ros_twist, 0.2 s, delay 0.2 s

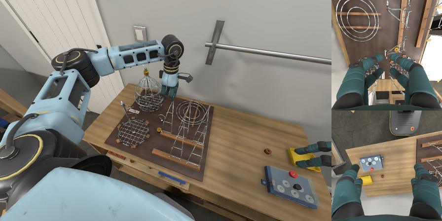R 386 -274 348, 0 0 -100, 0 100 0, 112, tips 19 -66 131, 19 66 131, -19 66 131, -19 -66 131. L 502 237 258, -3 0 -100, -98 -17 3, 13, tips 19 15 131, 19 -15 131, -19 -15 131, -19 15 131. Base. Head 30 50. Camera 120 38 662, 55 32 -77, 50 -87 0

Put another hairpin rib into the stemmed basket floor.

right_twist: {linear: {x: 0.000, y: 0.000, z: 0.000}, angular: {x: 0.00, y: 0.00, z: 0.00}}
right_gripper: {position: 0.112}
right_thumb: {thumb_x: 0.000, thumb_y: 0.000, thumb_z: 0.000}
right_index: {index_x: 0.000, index_y: 0.000, index_z: 0.000}
right_middle: {middle_x: 0.000, middle_y: 0.000, middle_z: 0.000}
right_ring: {ring_x: 0.000, ring_y: 0.000, ring_z: 0.000}
left_twist: {linear: {x: 0.000, y: 0.000, z: 0.000}, angular: {x: 0.00, y: 0.00, z: 0.00}}
left_gripper: {position: 0.001}
left_thumb: {thumb_x: 0.000, thumb_y: -0.021, thumb_z: -0.002}
left_index: {index_x: 0.000, index_y: 0.017, index_z: 0.000}
left_middle: {middle_x: 0.000, middle_y: 0.017, middle_z: 0.000}
left_ring: {ring_x: 0.000, ring_y: -0.017, ring_z: 0.000}
cmd_vel: {linear: {x: 0.000, y: 0.000}, angular: {z: 0.00}}
head: {pan: 0.00, tilt: 0.00}
